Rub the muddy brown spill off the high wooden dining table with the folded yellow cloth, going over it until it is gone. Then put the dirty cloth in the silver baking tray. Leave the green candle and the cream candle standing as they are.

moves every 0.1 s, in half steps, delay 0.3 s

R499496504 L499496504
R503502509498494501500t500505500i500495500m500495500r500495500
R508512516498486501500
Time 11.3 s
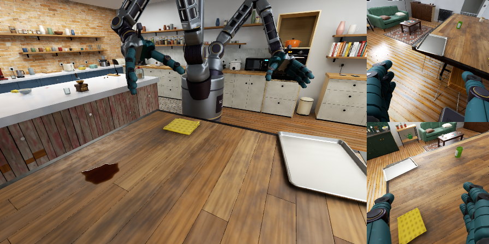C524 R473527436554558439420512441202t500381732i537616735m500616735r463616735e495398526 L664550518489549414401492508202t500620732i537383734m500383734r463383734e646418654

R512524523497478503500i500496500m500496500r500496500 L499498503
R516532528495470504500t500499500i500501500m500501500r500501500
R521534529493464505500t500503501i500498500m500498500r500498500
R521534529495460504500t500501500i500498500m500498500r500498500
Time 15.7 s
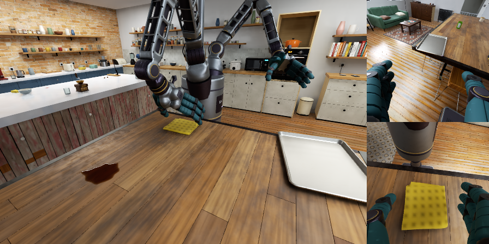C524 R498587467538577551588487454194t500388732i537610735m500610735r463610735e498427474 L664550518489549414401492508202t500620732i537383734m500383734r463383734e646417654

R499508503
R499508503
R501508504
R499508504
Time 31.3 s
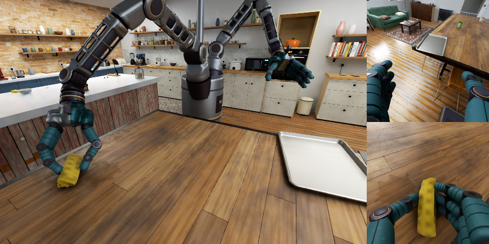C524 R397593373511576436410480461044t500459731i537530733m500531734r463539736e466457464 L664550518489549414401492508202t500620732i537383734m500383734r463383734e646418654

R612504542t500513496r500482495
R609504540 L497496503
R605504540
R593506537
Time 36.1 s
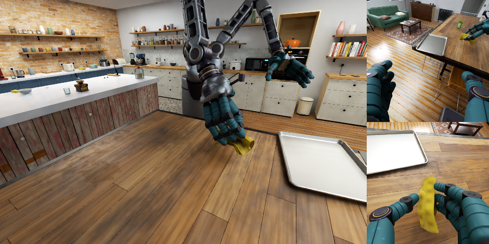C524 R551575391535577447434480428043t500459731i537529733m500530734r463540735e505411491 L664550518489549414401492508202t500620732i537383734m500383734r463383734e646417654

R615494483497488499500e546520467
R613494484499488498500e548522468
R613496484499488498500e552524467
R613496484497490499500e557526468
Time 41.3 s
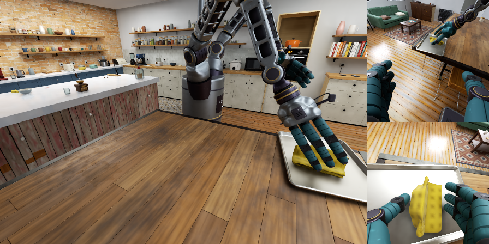C524 R628592379546576454452478415114t500426732i537569735m500569734r463569735e551433470 L664550518489549414401492508202t500620732i537383734m500383734r463383734e645417654

Rt500499500
Rt500501500
R499488503t500496500i500505500m500505500r500505500
R499476503t500490500i500511500m500510500r500511500
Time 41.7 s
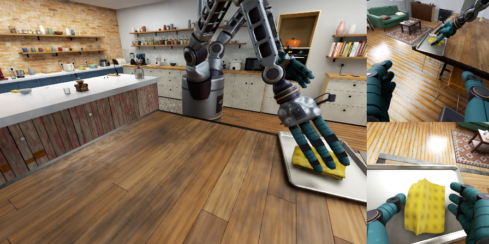C524 R628592379546576454452478415131t500418732i537577735m500577734r463577735e551433470 L664550518489549414401492508202t500620732i537383734m500383734r463383734e645417654

R498456505t500486500i500515500m500515500r500515500
R496438508t500486500i500516500m500516500r500516500
R489420510t500490500
R482408517t500492500
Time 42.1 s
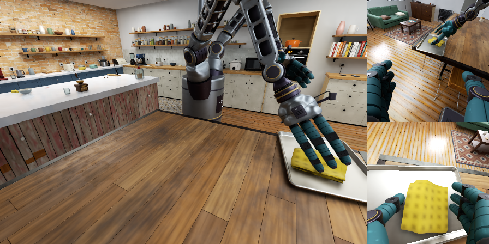C524 R628588379546576454452478415149t500410732i537587735m500587735r463587735e549431471 L664550518489549414401492508202t500620732i537383734m500383734r463383734e645417654

R471402525
R462402532t500498500
R457414536
R457430536
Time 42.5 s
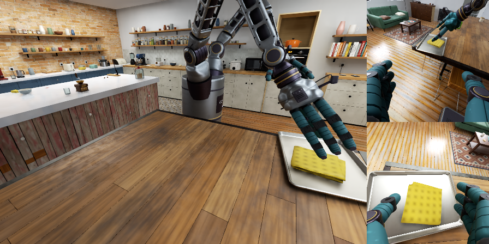C524 R624571381546576454451478415170t500399732i537598735m500597735r463597735e539421479 L664550518489549414401492508202t500620732i537383734m500383734r463383734e646417654

R465450533
R475464526
R485478518
hold
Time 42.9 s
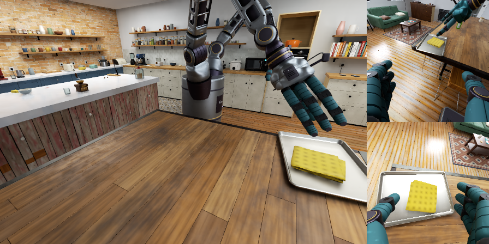C524 R616556388546576454451478416170t500399732i537598735m500598735r463598735e524412488 L664550518489549414401492508202t500620732i537383734m500383734r463383734e646417654

hold
R500500506
hold
hold
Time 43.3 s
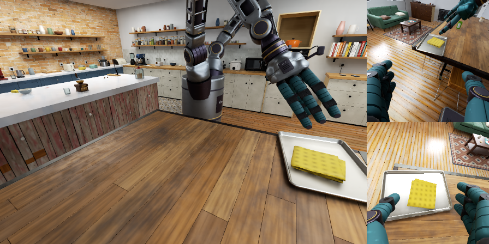C524 R614554389546576454452478415170t500399732i537598735m500598735r463598735e520411489 L664550518489549414401492508202t500620732i537383734m500383734r463383734e646417654

hold
R499496503
hold
hold
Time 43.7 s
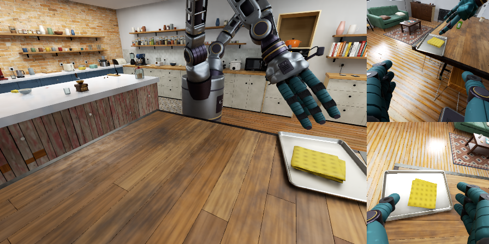C524 R614554390546576454452478415170t500399732i537598735m500598735r463598735e519411489 L664550518489549414401492508202t500620732i537383734m500383734r463383734e646417654

hold
hold
hold
hold
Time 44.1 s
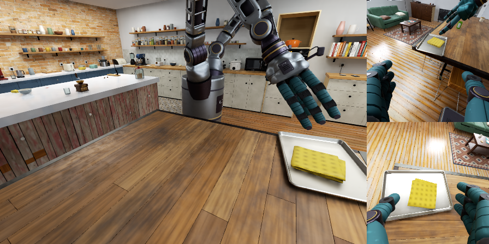C524 R614554390546576454452478415170t500399732i537598735m500598735r463598735e519411489 L664550518489549414401492508202t500620732i537383734m500383734r463383734e646417654

hold
hold
hold
hold
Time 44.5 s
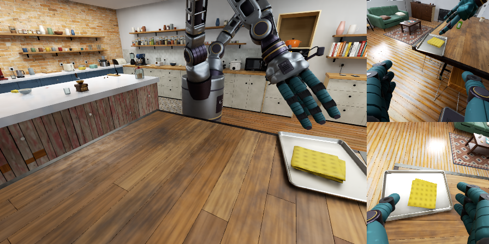C524 R614554390546576454452478415170t500399732i537598735m500598735r463598735e519411489 L664550518489549414401492508202t500620732i537383734m500383734r463383734e646417654

hold
hold
hold
hold
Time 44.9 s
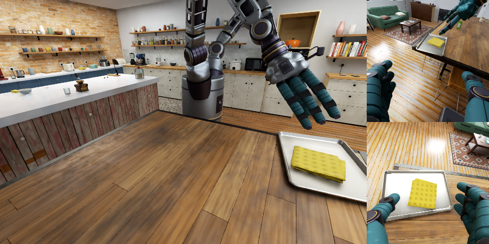C524 R614554390546576454452478415170t500399732i537598735m500598735r463598735e519411489 L664550518489549414401492508202t500620732i537383734m500383734r463383734e646417654

done
